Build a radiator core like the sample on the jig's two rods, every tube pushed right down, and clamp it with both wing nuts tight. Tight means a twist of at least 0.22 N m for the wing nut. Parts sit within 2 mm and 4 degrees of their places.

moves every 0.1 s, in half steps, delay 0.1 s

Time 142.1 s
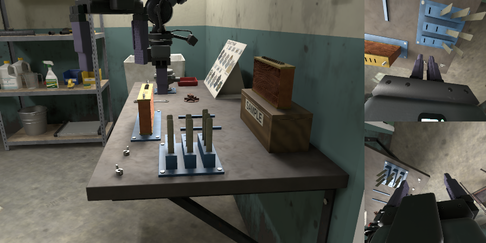C519 R473517375500600500428500431094e386476398 L487547448500600500507500400015e517439506

L518526438
L511540464
L505550484
L500544496
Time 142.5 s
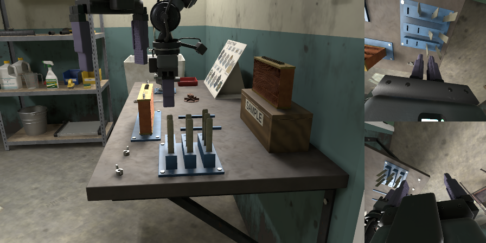C519 R473517375500600500428500431094e386476398 L491553434500600500507500400015e515444493

L501530498
L502514501
L499504502
hold
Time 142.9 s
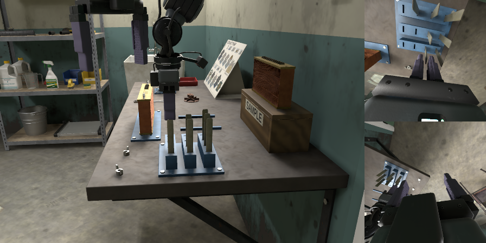C519 R473517375500600500428500431094e386476398 L491560433500600500507500400015e513447491

L500500500500500500496
hold
hold
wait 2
L500500500500500500497
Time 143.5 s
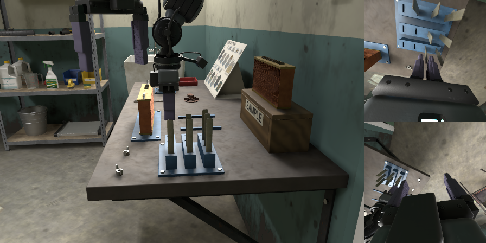C519 R473517375500600500428500431094e386476398 L491560433500600500507500400011e513447491

hold
L500500500500500500497
hold
hold
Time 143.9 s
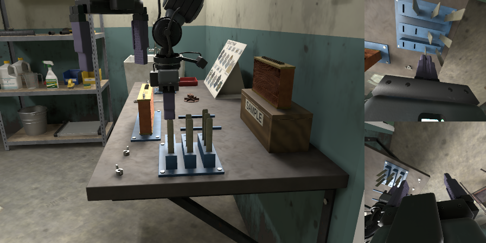C519 R473517375500600500428500431094e386476398 L491560433500600500507500400002e513447491

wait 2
L500488500500500500506
L500474500
L501452498
L500434504
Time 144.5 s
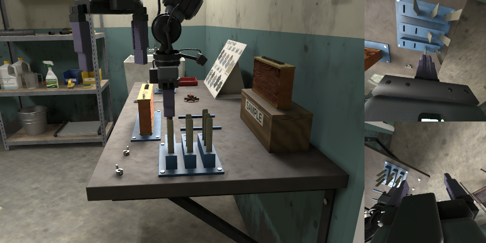C519 R473517375500600500428500431094e386476398 L491557433500600500507500400002e514446492

L491430530
L482438558
L476450579
L472458589e510462575
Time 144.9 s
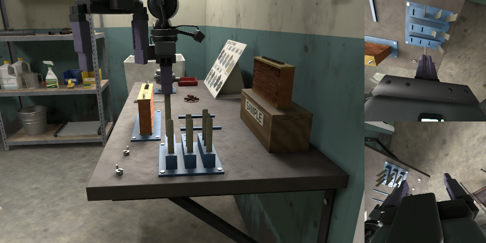C519 R473517375500600500428500431094e386476398 L489542440500600500507500400002e518440500

L470460592e504460576
L471460591e498460577
L471462591e495456579
L471462591
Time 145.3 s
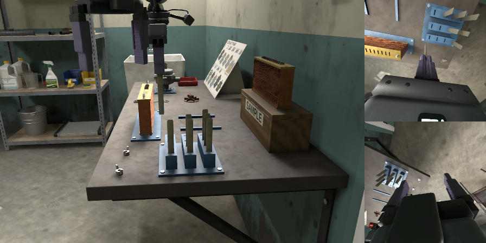C519 R473517375500600500428500431094e386475398 L483533460500600500507500400002e518431517

L470466592
L469472594
L470480597
L470486597
